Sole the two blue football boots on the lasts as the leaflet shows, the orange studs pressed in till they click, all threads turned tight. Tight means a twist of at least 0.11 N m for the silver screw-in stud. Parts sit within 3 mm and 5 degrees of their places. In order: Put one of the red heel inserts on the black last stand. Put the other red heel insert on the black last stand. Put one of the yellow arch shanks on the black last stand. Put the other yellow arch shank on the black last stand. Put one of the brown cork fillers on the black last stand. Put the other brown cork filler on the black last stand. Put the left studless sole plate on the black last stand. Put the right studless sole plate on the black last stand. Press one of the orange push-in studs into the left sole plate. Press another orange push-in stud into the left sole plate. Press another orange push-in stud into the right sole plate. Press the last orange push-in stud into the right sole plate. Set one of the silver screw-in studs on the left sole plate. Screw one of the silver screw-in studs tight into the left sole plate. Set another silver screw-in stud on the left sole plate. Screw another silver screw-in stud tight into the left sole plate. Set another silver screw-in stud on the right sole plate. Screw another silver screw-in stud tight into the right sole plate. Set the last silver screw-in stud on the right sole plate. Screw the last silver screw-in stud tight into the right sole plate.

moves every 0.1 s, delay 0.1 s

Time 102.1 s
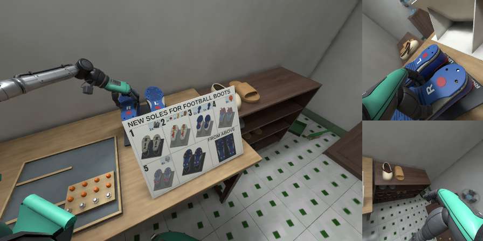C545 R613503299500600500535500594096t515488623i521606624m504606625r487607622l472604602e604488199 L429603380499600509404502472051t515486625i524422625m506418625r490458556l478458551e390539292 E520539

L499500500496500499500
L500500500
L501500501499500500500
hold
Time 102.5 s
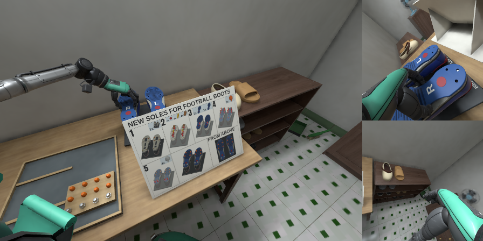C545 R613503299500600500535500594096t515488623i521606624m504606625r487607622l472604602e604488199 L429603380500600506404502472051t515486625i524422625m506418625r490458556l478458551e391539293 E520539

L502499500
L501499499
L500500499t501483497i500509499m499508499r500499500
L499500500t501494500i500503500m500503500r500499500
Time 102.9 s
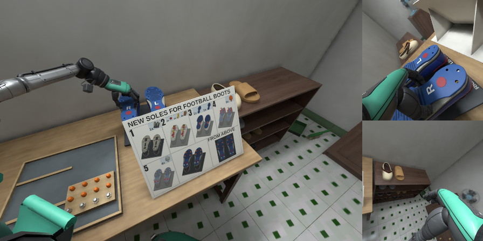C545 R613503299500600500535500594096t515488623i521606624m504606625r487607622l472604602e604488199 L429603380500600506404501472051t515486625i524422625m506418625r490458556l478458551e391539294 E520539

Lt500501500i500499500m500499500r500501500
Lt500501500i500498500m500499500r500501500
Lt500501500i500498500m500498500
Lt500502500i500498500m500498500
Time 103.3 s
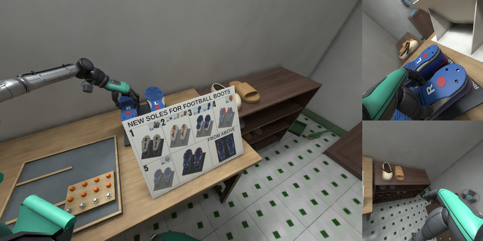C545 R613503299500600500535500594096t515488623i521606624m504606625r487607622l472604602e604488199 L429604380500600506404502472055t515488625i524420626m506417626r490458556l478458551e391539294 E520539

Lt500506500i500494500m500495500r500500501l500501501
Lt500507500i500492500m500494500r500502503
Lt500505500i500494500m500497500r500501506l500501504
Ll500501503
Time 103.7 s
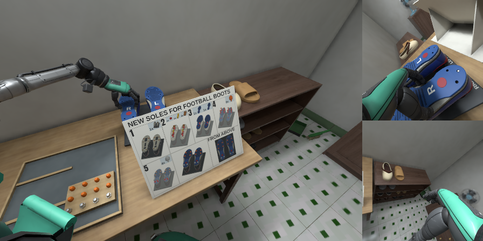C545 R613503299500600500535500594096t515488623i521606624m504606625r487607622l472604602e604488199 L429603380500600506404502472065t515493625i524415626m506412626r490459557l478459551e391539294 E520539

L500498499r500500503l501501506
L500492500498500500500r500500502
L500486500497500500500r500500502l501501504
L500483501497500500500r500500502l500500502
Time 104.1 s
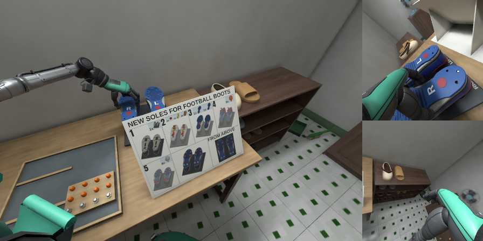C545 R613503299500600500535500594096t515488623i521606624m504606625r487607622l472604602e604488199 L429602380500600505404501472068t515495625i524412626m506412626r490460562l479461557e392539294 E520539

L500485501497500500500r500500502
L500491500r500500502l500500501
hold
hold
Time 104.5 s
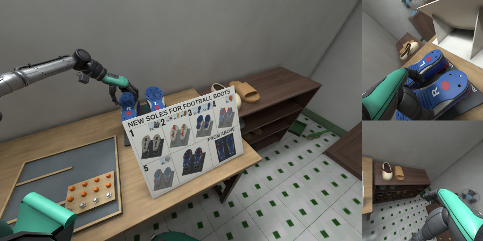C545 R613503299500600500535500594096t515488623i521606624m504606625r487607622l472604602e604488199 L429597380500600501404500471069t515495625i524412626m506412626r490460565l479461559e392537295 E520539

L500499500
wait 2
Li499499500m500501500
Lt500504500i498494500m499513496
Lt500510500i495488500m499535480
Lt500514499i494485499m499540462
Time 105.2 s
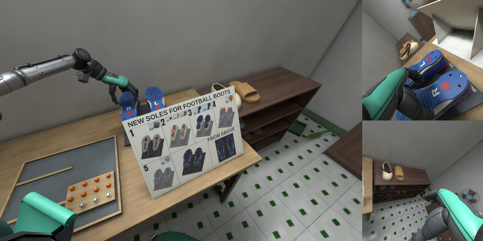C545 R613503299500600500535500594096t515488623i521606624m504606625r487607622l472604602e604488199 L429596380500600501404500472068t515496625i523410626m506415625r490460566l479461560e392537295 E520539

Lt500513498i493489498m500530458
Li496494498m500510472
Li498498499m501503489
Lm501501494
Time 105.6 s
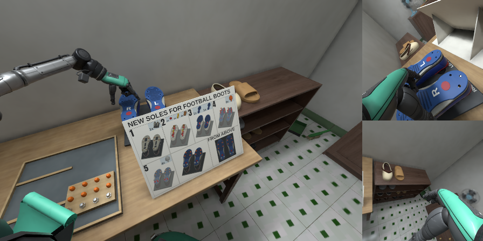C545 R613503299500600500535500594096t515488623i521606624m504606625r487607622l472604602e604488199 L429596380500600501404500472071t515511623i516394624m505456581r490460566l479461560e392537295 E520539

hold
Lm500500496
hold
hold
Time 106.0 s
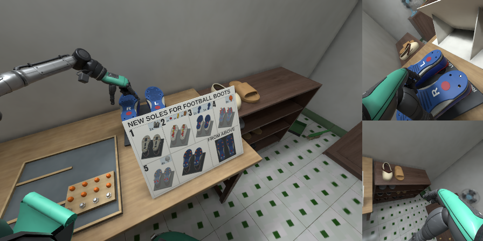C545 R613503299500600500535500594096t515488623i521606624m504606625r487607622l472604602e604488199 L429596380500600501404500472071t515512623i515397624m506456574r490460566l479461560e392537295 E520539

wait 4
L495500488500502500500t500493502i499502501
L490501474500504500500t500487502i499508501
L484502461500506500500t501485500i500512501
L481502452500507499500t500488497i500512497
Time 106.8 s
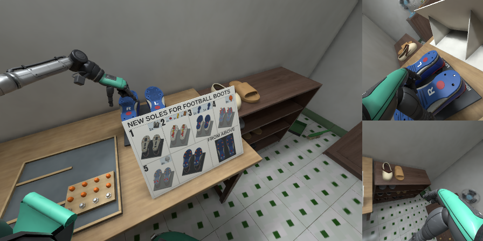C545 R613503299500600500535500594096t515488623i521606624m504606625r487607622l472604602e604488198 L427597375500600501403500474064t515506624i515400625m506456574r490460566l479461560e388537290 E520539

L482502447499508499500t500491492i500510492
L486503446499509500500t500489485i500511484
L489504445499509500500t501490485i501511485e481501456
Re500503501 L492506444499509500500t501489489i501510490e484504455
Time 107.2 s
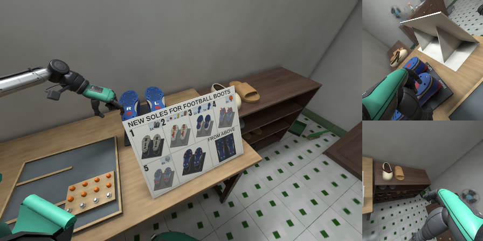C545 R613503299500600500535500594096t515488623i521606624m504606625r487607622l472604602e604488199 L420598354500600502401500486039t515490617i515417617m506456574r490460566l479461560e378537273 E520539

L495511445499508500500t501488496i502510497e487505457
L499516447499508499500t501492499i501506500
L502524448499508499500t501497500i501505500
L506528450499507500500i500503500
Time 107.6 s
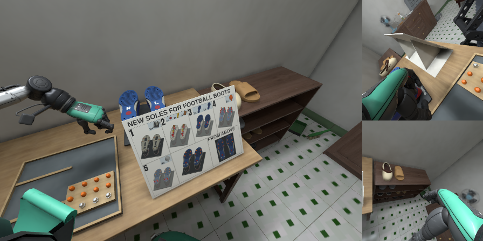C545 R613503299500600500535500594096t515488623i521606624m504606625r487607622l472604602e604488199 L418602331500600502400500498019t517477607i517429608m506456574r490460566l479461560e372538254 E520539

L510528453499507500500
L512528454499508500500t500498500
L513529456499507499500t499499499i500502499e500499481
L512529461499506499500t500495498i501506498m500500498r500500498l500500498e500499486
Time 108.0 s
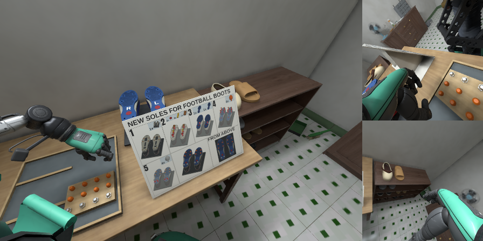C545 R613503299500600500535500594096t515488623i521606624m504606625r487607622l472604602e604488199 L421615310499600501400499509018t517476607i517432608m506456574r490460566l479461560e371536242 E520539

L507527475500504500500t500500499i500501499m501500500r500500501l501500500e500500496
L503523488t500496499i500503499m500500499r500500499l500500499
L501513497t500500501i499497501m500500501r500500501l500500501
Lm500500501
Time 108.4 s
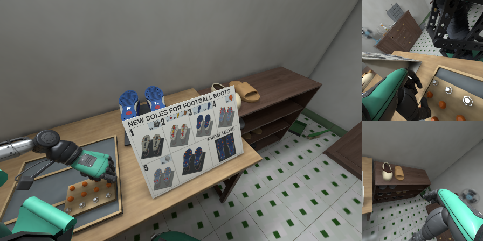C545 R613503299500600500535500594096t515488623i521606624m504606625r487607622l472604602e604488199 L425626299500600501401499515013t517474605i518434607m507456573r490460565l479461559e371537240 E520539

hold
Li500499500
L500501500
L500508500
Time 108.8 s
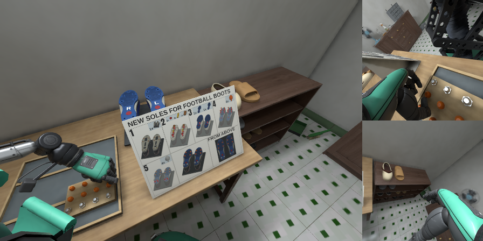C545 R613503299500600500535500594096t515488623i521606624m504606625r487607622l472604602e604488199 L425628298500600501401500515014t517473606i517432608m506456574r490460566l479461560e371537241 E520539

L500515500
L500515500
L500511499
L500505499
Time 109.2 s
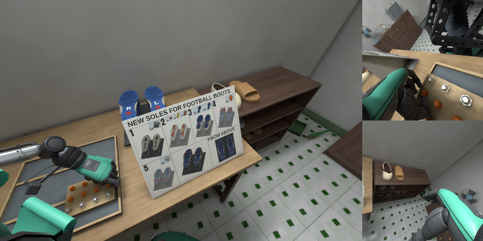C545 R613503299500600500535500594096t515488623i521606624m504606625r487607622l472604602e604488199 L425633298500600501401500515014t517473606i517432607m507456574r490460566l479461560e371537244 E520539

hold
L500500500
Lt500497500i500503500
Lt500495500i500505500
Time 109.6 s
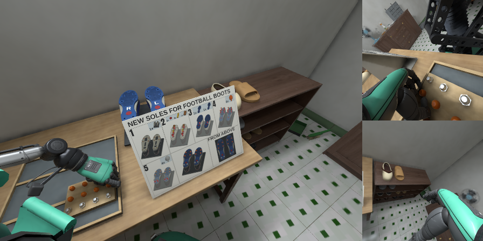C545 R613503299500600500535500594096t515488623i521606624m504606625r487607622l472604602e604488199 L425634298500600501401500515014t517473606i517432607m507456574r490460566l479461560e371537245 E520539

hold
Li501505500
Li501505500
Lt501499500i501505500
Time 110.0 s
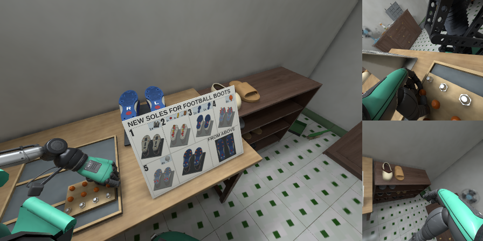C545 R613503299500600500535500594096t515488623i521606624m504606625r487607622l472604602e604488199 L425634298500600501401500515006t517468606i518438608m507456574r490460566l479461560e371537245 E520539

Lt500498500i500505500
Lt501500499i500501499
Lt500498498i500503498m500500498r500500498l500500498
Lt501495497i501504497m500500497r500500497l501500497
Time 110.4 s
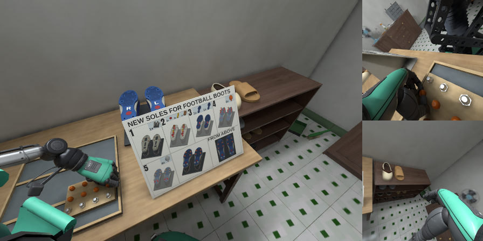C545 R613503299500600500535500594096t515488623i521606624m504606625r487607622l472604602e604488199 L425634298500600501401500515005t517469606i518441608m507456574r490460566l479461560e371537245 E520539

L500499500m500500497
L500495500t500494498i501506497m500500497r500500497l501499497
L500490500i501507497m500500497r500500497
L500488500m500500497l500500498
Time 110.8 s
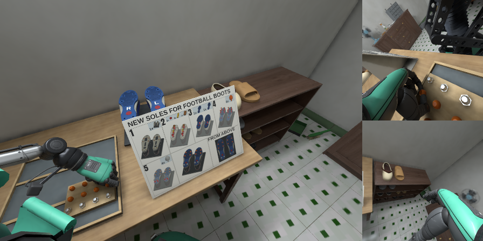C545 R613503299500600500535500594096t515488623i521606624m504606625r487607622l472604602e604488199 L425633298500600501401500515004t518467606i518441608m507456570r490460562l479460556e371537244 E520539

L500486500t500497499i501505498m500500497r500500497l500500498
L500481501t500499499i501504498m500500497l500500498
L500475504r499499498
L501473512499496500500l500499500
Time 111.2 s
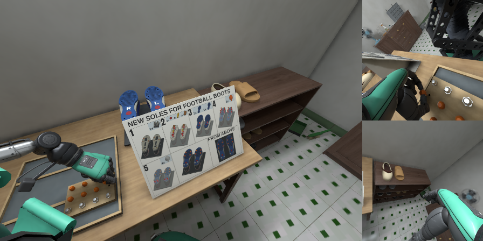C545 R613503299500600500535500594096t515488623i521606624m504606625r487607622l472604602e604488199 L425625299500600501401500515004t518467606i518441608m507456566r491460559l479460553e371536240 E520539

L501472521499492500500t500498499l500499500e500503499
L501469530500490500500i501505498r500499500
L501464537500488500500m500499499l500500499
L502462540500486499500t500497499r500499499
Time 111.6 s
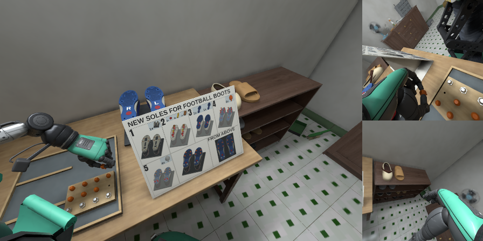C545 R613503299500600500535500594096t515488623i521606624m504606625r487607622l472604602e604488199 L425612309500600501400500503004t518467606i519441608m507456566r490459558l478459553e371536240 E520539

L503462540500486499500i501505497m500499498l500499499
L503466541500487500500t500496498i501506497r500499498l500499499
L503473542500487501500
L506485545500484500500t500495497i501507496m500500499
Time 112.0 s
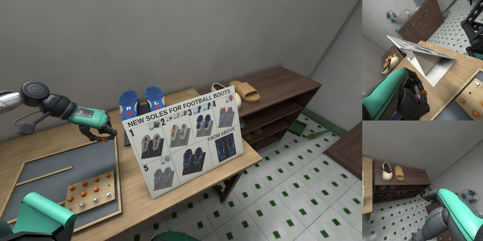C545 R613503299500600500535500594096t515488623i521606624m504606625r487607622l472604602e604489199 L426597326500600500402500483004t518467606i519441608m507455564r490458557l478458552e371536248 E520539

L509495547501482500500l500500499
L511500549501482500500
L512502550501482500500
L513502551501481501500
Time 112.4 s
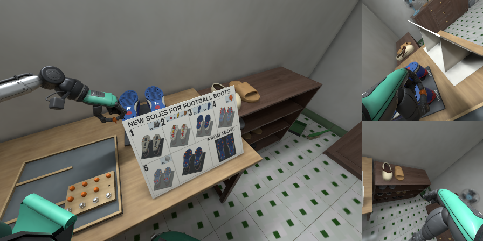C545 R613503299500600500535500594096t515488623i521606624m504606625r487607622l472604602e604488199 L430594347501600499409501458004t518467606i519441608m507455563r490457556l478458551e373536261 E520539

L514501551501481501500
L516501550501482500500
L517501549501482500500
L519502549501481501500e523499537
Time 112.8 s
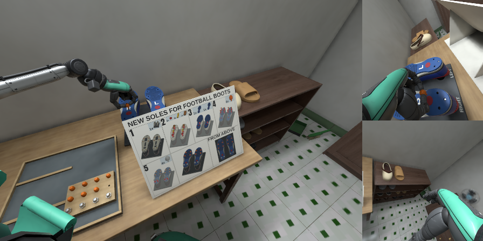C545 R613503299500600500535500594096t515488623i521606624m504606625r487607622l472604602e604488199 L437594368501600499424501435004t518467606i519441608m507455563r490457556l478458551e380537278 E520539

L520502548501481501500
L521500548502481501500
L523502548501482501500
L525501548501482501500
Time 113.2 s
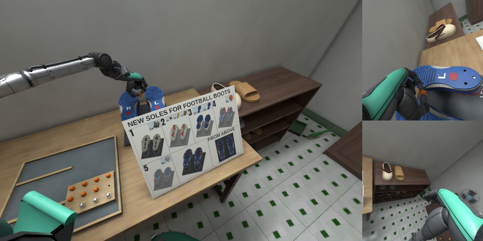C545 R613503299500600500535500594096t515488623i521606624m504606625r487607622l472604602e604488199 L446594389501600499445500417004t518467606i519441608m507455563r490457556l478458551e391537293 E520539

L526502547501482501500
L524504543502482501500e546499529
L521507537502484501500e546500524
L515511527502489501500
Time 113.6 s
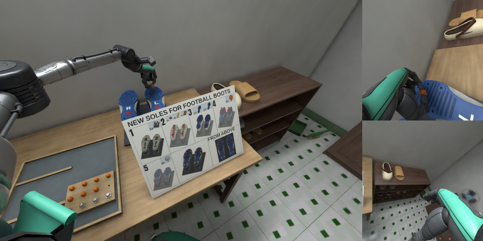C545 R613503299500600500535500594096t515488623i521606624m504606625r487607622l472604602e604488199 L456595408502600499468500405004t518467606i519441608m507455563r490457556l478458551e410537308 E520539

L510515516501494501500
L504511507
L500504503501499501500
hold
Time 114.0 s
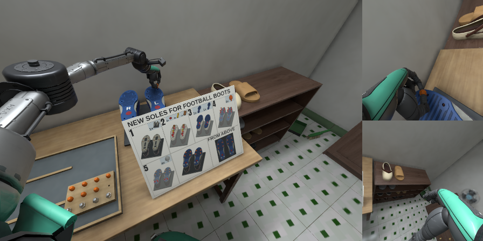C545 R613503299500600500535500594096t515488623i521606624m504606625r487607622l472604602e604488199 L461600414501600500476500403004t518467606i519441608m507455563r490457556l478458551e423539313 E520539

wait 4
L499500500
hold
Lt500496498i501508495
L500499500
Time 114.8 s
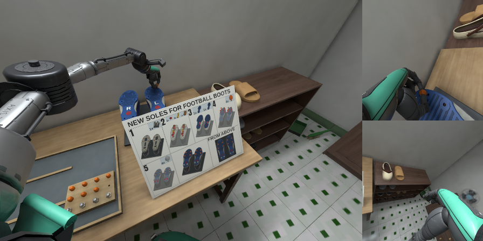C545 R613503299500600500535500594096t515488623i521606624m504606625r487607622l472604602e604488199 L460600415501600500476501403004t518467606i519441608m507455563r490457556l478458551e423539313 E520539

Lt500497499i501507496
L500501500t500499500i501504498l501500501
L500504500m500500502r500500501
L500506500m500501503r500501502l501501502
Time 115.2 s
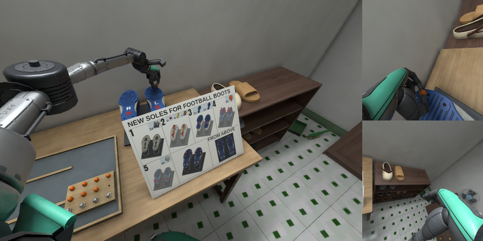C545 R613503299500600500535500594096t515488623i521606624m504606625r487607622l472604602e604488199 L460600415501600500476501403004t518467607i518441608m507455563r490457556l478458551e423540313 E520539

L500506500r500501502
L500504500
hold
hold
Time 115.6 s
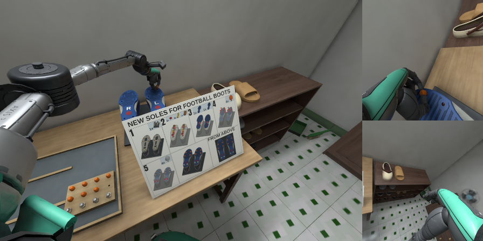C545 R613503299500600500535500594096t515488623i521606624m504606625r487607622l472604602e604488199 L460603415501600500476500403004t518468607i519441608m507456566r490458558l478459553e423541313 E520539

L500502500
L500504500
L501505500
L500504500
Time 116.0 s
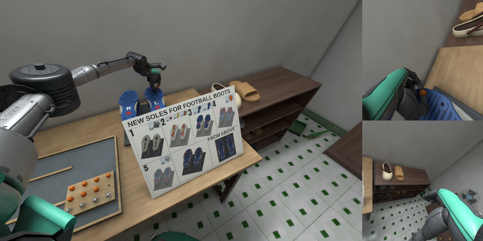C545 R613503299500600500535500594096t515488623i521606624m504606625r487607622l472604602e604488199 L460604415501600500476501403004t518468607i519441608m507456566r490458558l478459553e424541313 E520539

Lt499498499m500500501r500500501l500500501
Lt499497499i500504498
L500503500t499496498i500505497m500499499r500499499l500499500
Lt500496498i501506497m500499498r500499498l500499498
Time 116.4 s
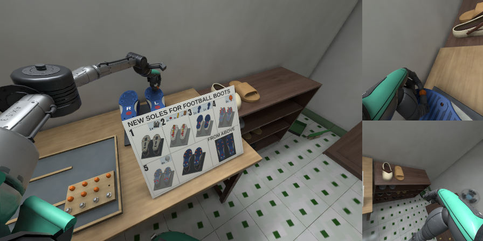C545 R613503299500600500535500594096t515488623i521606624m504606625r487607622l472604602e604489199 L460604415501600501476501403004t517468607i518441608m507456567r490458559l478459554e424542314 E520539

Lt500495498m500500497
L499500500i501507497m500500498r500499498
L499497500500500500500m500500498
L500498499
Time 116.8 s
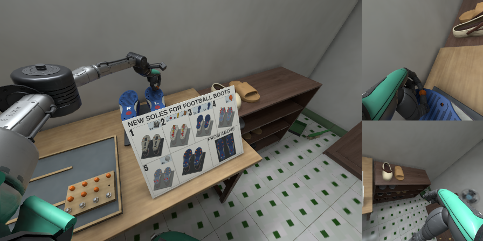C545 R613503299500600500535500594096t515488623i521606624m504606625r487607622l472604602e604488199 L460604415501600500476501403004t517467606i518441608m507456564r490457557l478458552e424542313 E520539

L500501499
L500503499
L500503499
hold
